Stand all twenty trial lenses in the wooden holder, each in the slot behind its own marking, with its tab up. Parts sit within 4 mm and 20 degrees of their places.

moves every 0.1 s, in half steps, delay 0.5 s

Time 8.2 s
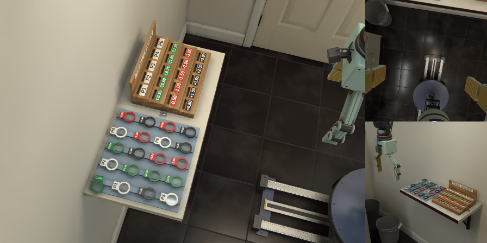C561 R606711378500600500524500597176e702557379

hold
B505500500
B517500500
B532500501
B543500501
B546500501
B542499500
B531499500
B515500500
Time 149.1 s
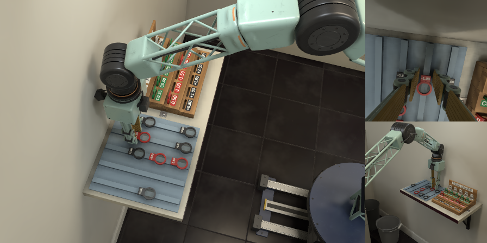C561 R479783395506600499526500597034e580646392

hold
hold
hold
R504488500499500510500
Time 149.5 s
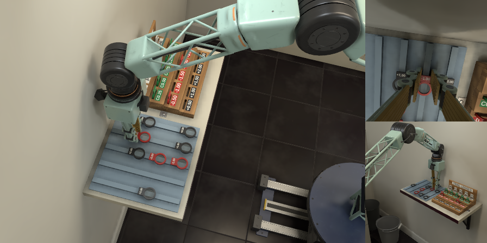C561 R479783396506600499525500597023e580646392

R512474500500498521500
R521456504501498530500
R526452505503498533500
R533450513503498533500
R538450517504498535500
R540456525504500535500
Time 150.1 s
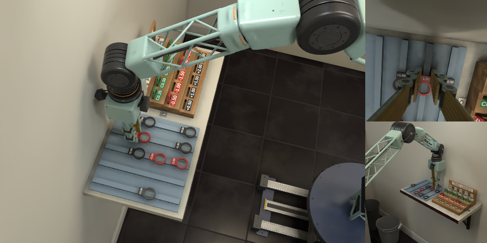C561 R479782395504600499525500597022e581643392

R545460529504500535500
R545466534506500534500
R544472537506502534500
R541478539506502534500
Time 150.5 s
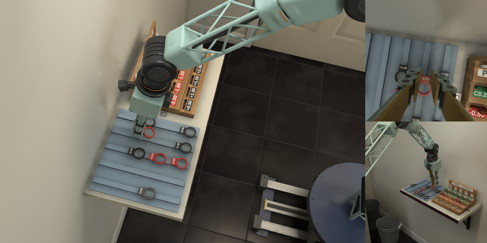C561 R485773397479598500522505597022e596618392

R541482543507502535500
R543486547508504534500
R542492548511504535500
R539496551511504535500
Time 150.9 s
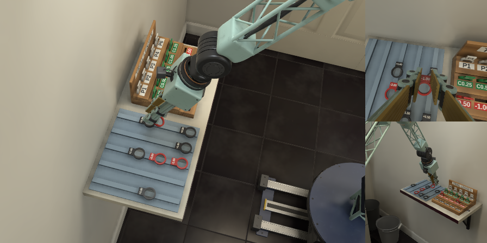C561 R494764403453588503520507598022e611599395

R536500553512506537500
R533504553512506537500
R529508555512508537500
R524514558515508538500
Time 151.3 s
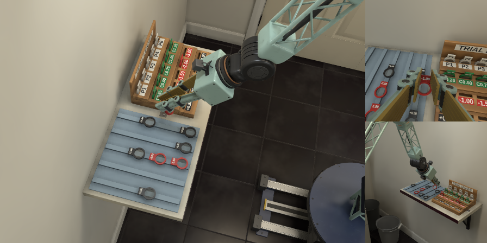C561 R504760412431572508520509598022e617594399

R517520557516508539500
R504526551515508538500
R491530540515506538500
R486532527513504534500
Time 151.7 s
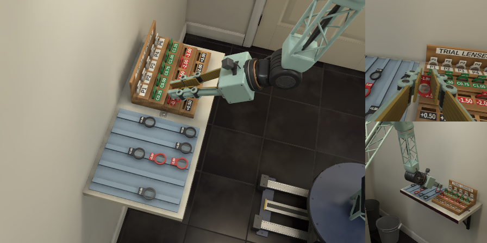C561 R513759423415551514520506598022e611601406

R482526517510502529500
R487518510507502519500
R491510505
hold
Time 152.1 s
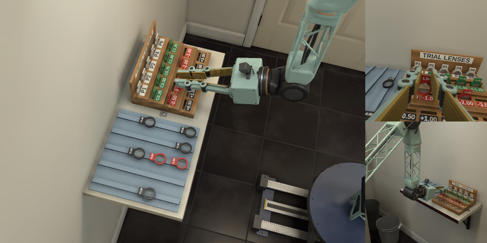C561 R517762434406527522524502597022e596621416

hold
hold
hold
R498502501
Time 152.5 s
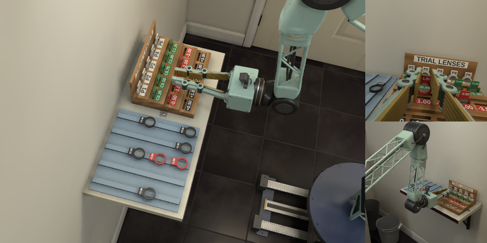C561 R514766438403507525525501597022e585643420

hold
hold
hold
R500506500
R499514498
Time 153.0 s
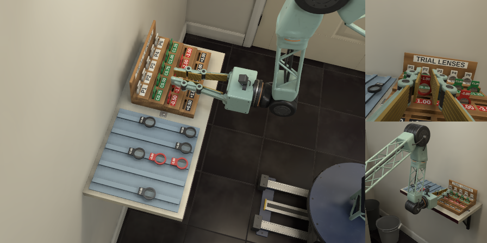C561 R514767439403506525525500597022e584645420

R497518499
R498520501501500497500
R500520500499500494500
R500518500498500492500
R500512500
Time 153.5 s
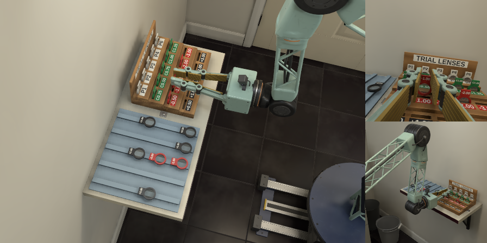C561 R514768439403506525525500597022e584645420

R500506500
hold
hold
R500504500499500498511
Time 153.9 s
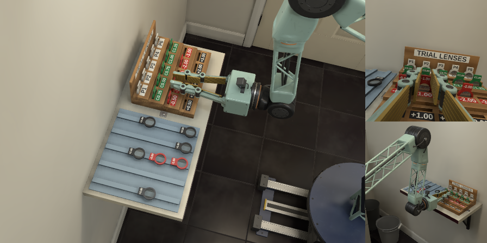C561 R514772439404508525525500597022e582648420

hold
hold
hold
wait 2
R506494499499500494500
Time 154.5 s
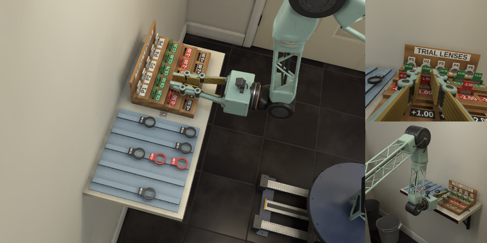C561 R513773439404510525525500597022e583648420

R518484494495500487500
R525474488491500480500
R525470479488500472500
R521466472488498468500
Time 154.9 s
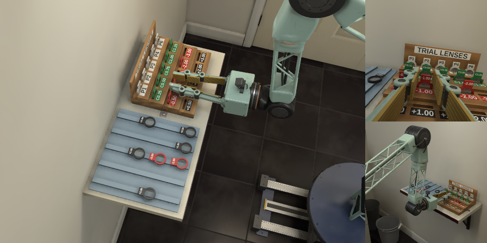C561 R513774439404510525525500597034e583648420

R515468459487496466500
R505474446486496464500
R499480438485496462500
R498486437484496461500
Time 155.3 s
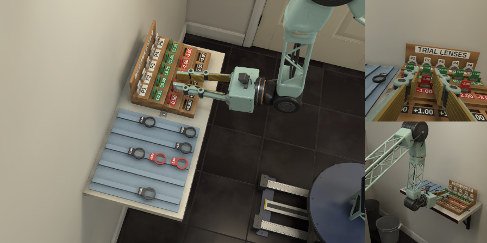C561 R517770437405521524525502597034e587637419

R492490435486494460500
R491494433486494460500
R491498436486496460500
R490502434487494459500
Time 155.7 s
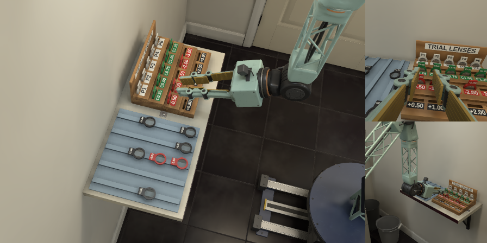C561 R520764427412544519524505597034e602612410

R490506434487494459500
R489510437489496460500
R487512438490496459500
R486514436491496461500
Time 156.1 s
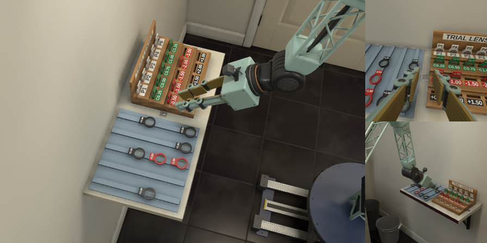C561 R518762413427568511523508597034e616595400

R485518435494496462500
R485522430494496462500
R484528437496496461500
R485532442494496462500
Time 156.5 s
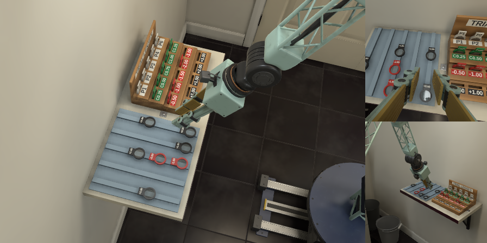C561 R516764399450586504523509597034e620590393

R484536449494498462500
R485536462497500463500
R488534475498500469500
R493530488499502478500
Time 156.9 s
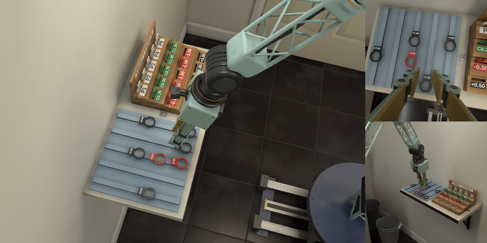C561 R512767385477597500523506597034e613596387

R497518499498502489500
hold
hold
R500502500498500501500
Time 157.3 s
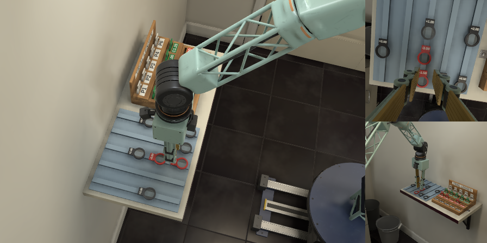C561 R509774375506600498523501597034e598614381

hold
R500506500
R500516500500498500500
R500526500
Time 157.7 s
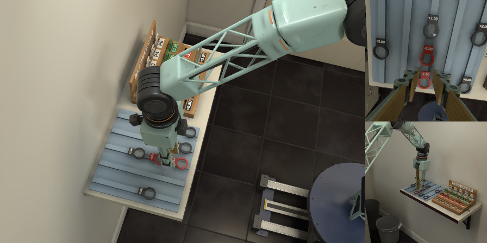C561 R508776374514599497524499597034e592623380

R500526500500498500500
R500518500
R499510498
R499506498
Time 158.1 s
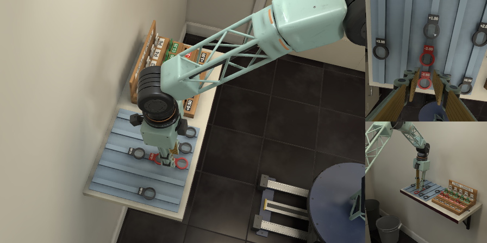C561 R508777374514599497524500597034e592623381

R500502500
R501502502501498502479
hold
R500500500500500500500
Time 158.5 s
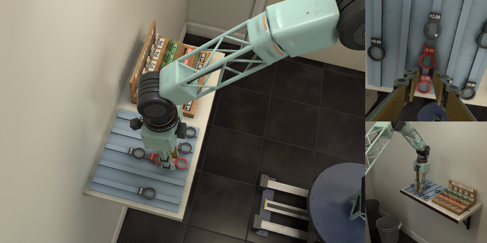C561 R508782374514599497523500597034e590626380

hold
R500500500
hold
hold
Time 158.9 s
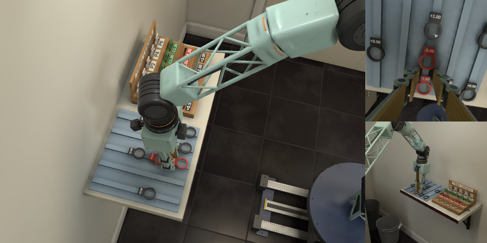C561 R508783374513599497522500598032e590626380

hold
hold
hold
R502498499
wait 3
R505484504501500509500
R510466513500498521500
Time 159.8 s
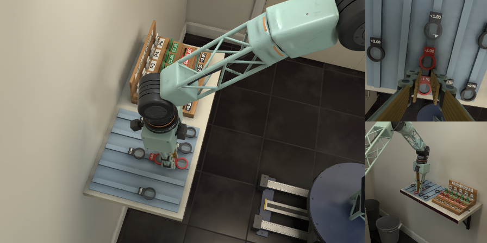C561 R508783374513599497522500598022e590626380

R517450529502498531500
R522448545502498536500
R526450557502500536500
R528454565502502536500
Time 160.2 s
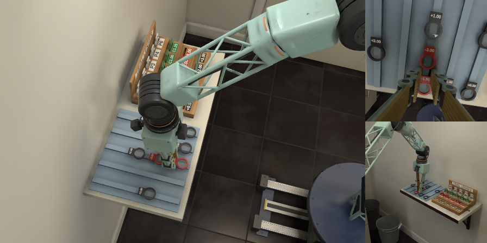C561 R508783374513599497522500598022e590626380

R529462569505502536500
R527466570507502535500
R525470571508502534500
R523474572508504534500
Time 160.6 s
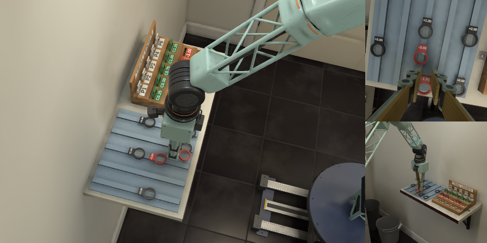C561 R511774379492600498520503598022e603608383

R523478572508504534500
R522480585508502534500
R519486584509504536500
R516488579511506535500
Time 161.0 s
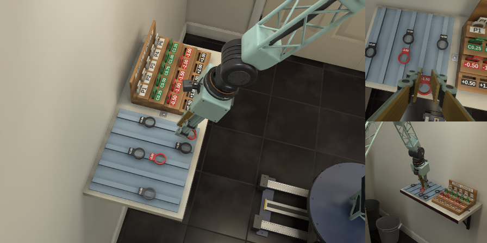C561 R518765394464593500520507598022e618592391

R512490581512508537500
R508496581512508537500
R502502580514506536500
R496508581514508536500
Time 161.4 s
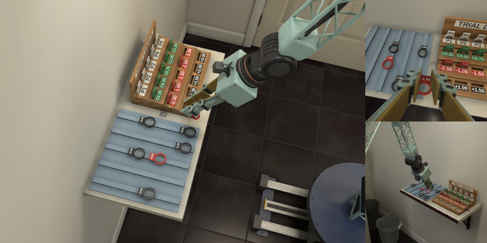C561 R523760410441581506520507598022e625586399

R486514580515508538500
R478522573515506538500
R471528558514506536500
R467532542512504537500
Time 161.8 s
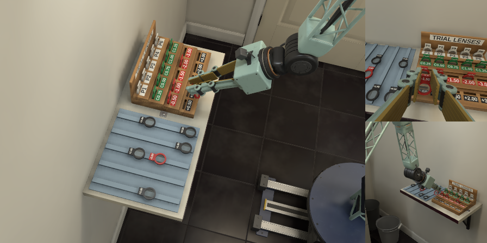C561 R526758427422562513521506597022e621591410

R465532527512502532500
R471530517511502526500
R482520508508500518500
hold
